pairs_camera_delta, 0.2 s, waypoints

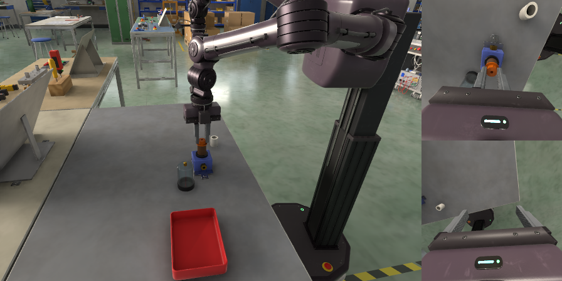R -57 -368 1165, -2 86 51, -2 -51 86, 110. L -29 -5 847, -2 86 50, 97 -11 22, 22. Camera 1400, 2 -86 -51

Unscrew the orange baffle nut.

R: position x=+0 y=+0 z=+0 rotation rx=-0.1 ry=+0.1 rz=+0.1 | L: position x=+0 y=-3 z=-1 rotation rx=+0.5 ry=-23.7 rz=-14.0 grip=-10
